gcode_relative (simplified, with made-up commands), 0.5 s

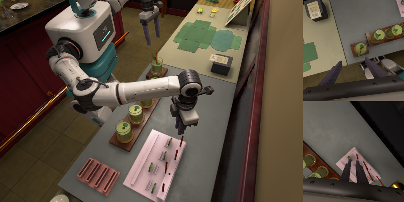R 581 -368 167, -1 1 -100, 45 -89 -1, 18. L 354 186 223, 16 -6 -98, -35 -94 0, 92. Camera 563 -727 760, -16 62 -77, 97 22 -3

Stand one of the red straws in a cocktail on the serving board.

T1 G91 G1 X12.9 Y-7.8 Z-8.2 A0.0 B0.4 C2.6 S18.0
